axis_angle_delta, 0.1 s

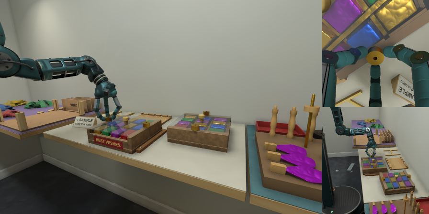R 383 -139 83, -1 0 -100, -31 95 1, 30, tips 0 -23 151, 20 12 151, -20 12 152. Base. Camera -111 -645 261, 88 42 -21, 42 -91 -4

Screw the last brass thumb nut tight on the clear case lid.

position: 0.0 -0.1 0.0; rotation: 0.01 -0.03 1.00 24.0; gripper: 2.9; thumb: 0.0 0.1 0.2; index: -0.2 -0.1 0.1; middle: 0.3 -0.2 0.1
base: 0.0 0.0 0.0
